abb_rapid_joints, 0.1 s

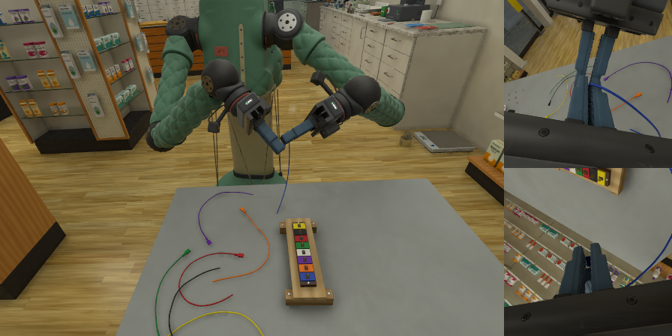R joints 55 -1 -43 91 -136 76 119, 852 275 1003, 40 67 -62, -70 -22 -68, 8. L joints 35 50 -21 107 -84 50 -77, 833 294 1016, 53 -79 -29, -70 -22 -68, 3. Torso joints 594. Camera 1368 329 1300, -81 -18 -56, -17 98 -7
T_ROB_R: MoveAbsJ [54.9,-0.8,-43.0,90.9,-136.3,75.9,119.2], vmax, fine, tool0;
T_ROB_R: g_MoveTo 8.4;
T_ROB_L: MoveAbsJ [35.0,50.3,-20.6,107.1,-84.0,50.5,-76.8], vmax, fine, tool0;
T_ROB_L: g_MoveTo 3.1;
Set_torso [594.4];

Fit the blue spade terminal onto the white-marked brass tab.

T_ROB_R: MoveAbsJ [54.9,-0.7,-43.0,91.0,-136.2,76.0,119.3], vmax, fine, tool0;
T_ROB_R: g_MoveTo 20.4;
T_ROB_L: MoveAbsJ [35.0,50.4,-20.6,107.2,-83.9,50.6,-76.8], vmax, fine, tool0;
T_ROB_L: g_MoveTo 0.0;
